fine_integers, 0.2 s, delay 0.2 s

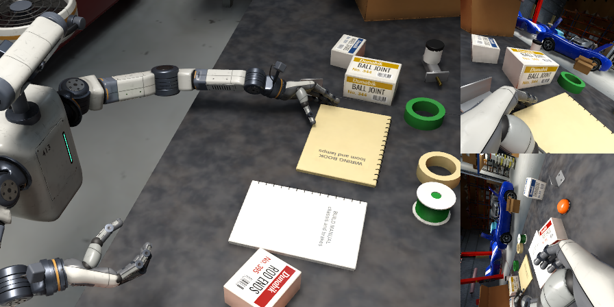R 448 -278 222, 30 94 19, 82 -15 -55, 54, tips 15 12 124, 21 81 126, 4 82 125, -12 82 122, -27 86 109. L 701 455 31, 78 -32 -54, -40 -91 -4, 96, tips 15 12 123, 21 -105 125, 4 -106 126, -13 -107 122, -28 -105 102. Camera 859 -894 1066, -24 71 -67, 96 29 -3
44762,-27761,22234,-13858,-4799,-10623,5437,1507,1213,12446,2097,8122,12562,403,8178,12536,-1245,8198,12170,-2697,8570,10904,70083,45455,3053,25561,-5664,14172,9600,1462,1233,12294,2093,-10462,12459,383,-10609,12554,-1271,-10722,12198,-2823,-10474,10193

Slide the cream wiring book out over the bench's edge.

45939,-25185,23285,-12309,-3331,-9293,3555,1605,2876,12252,2095,7155,12464,404,7503,12437,-1245,7798,12170,-2702,7948,10900,67534,43381,3025,25572,-5656,14160,9600,1469,1230,12298,2098,-10529,12417,389,-10589,12550,-1265,-10717,12202,-2823,-10374,10293
